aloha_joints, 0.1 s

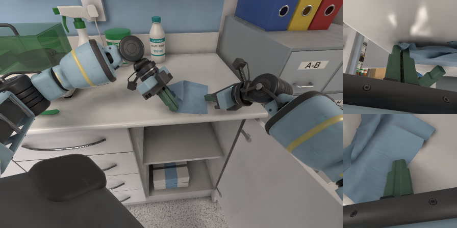R joints 114 -11 -73 44 -84 44 -32, 649 237 886, 21 81 -55, 97 -26 -1, 0. L joints 95 67 -51 100 112 -76 -53, 529 299 887, 14 -64 -75, 98 17 4, 2. Torso joints 297. Head 39 41. Camera 211 52 1206, 59 47 -66, 63 -78 0
[1.666, 1.171, -0.897, 1.747, 1.961, -1.329, -0.922, 0.02, 1.985, -0.199, -1.281, 0.768, -1.458, 0.775, -0.564, 0.00, 0.297, 0.680, 0.719]

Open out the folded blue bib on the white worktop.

[1.681, 1.167, -0.893, 1.743, 1.960, -1.352, -0.908, 0.01, 1.983, -0.205, -1.284, 0.753, -1.458, 0.783, -0.570, 0.00, 0.297, 0.678, 0.719]
